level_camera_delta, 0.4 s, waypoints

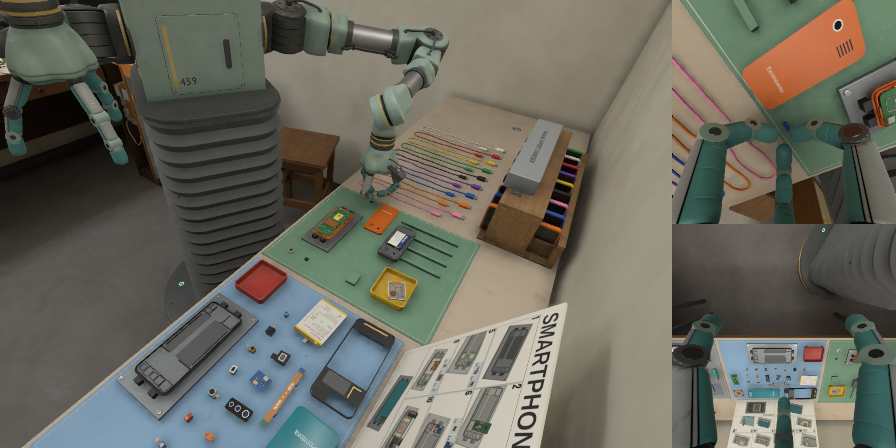R -351 270 485, 0 100 0, 89 0 45, 142, tips 0 -82 147, 71 41 147, -71 41 147. L 136 563 780, 0 100 -1, -55 -1 -83, 14, tips 0 15 133, 13 -8 132, -13 -7 132. Base. Camera 584, 4 65 76, 100 -6 0

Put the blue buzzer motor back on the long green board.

R500500500 L499520500500500500501t500500499i500500500m500500500 B500500500
